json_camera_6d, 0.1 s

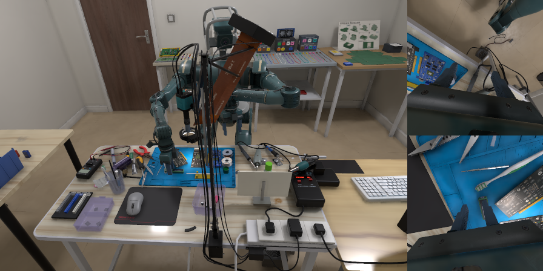R -156 162 1117, 8 84 54, 9 -54 84, 33. L 161 -22 1299, 12 92 36, 94 -23 25, 77. Base. Camera 771, -6 -84 -54
{"right": {"position": [-0.156, 0.162, 1.117], "rotation": [-0.993, 0.019, 0.117, 0.088, -0.541, 0.837], "gripper": 0.033}, "left": {"position": [0.161, -0.022, 1.299], "rotation": [-0.313, -0.311, 0.897, 0.942, -0.225, 0.250], "gripper": 0.077}, "base": [0.000, 0.000, 0.000]}

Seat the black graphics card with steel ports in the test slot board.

{"right": {"position": [-0.167, 0.147, 1.128], "rotation": [-0.981, 0.048, 0.188, 0.140, -0.497, 0.856], "gripper": 0.028}, "left": {"position": [0.161, -0.022, 1.299], "rotation": [-0.313, -0.311, 0.897, 0.942, -0.225, 0.250], "gripper": 0.077}, "base": [0.000, 0.000, 0.000]}
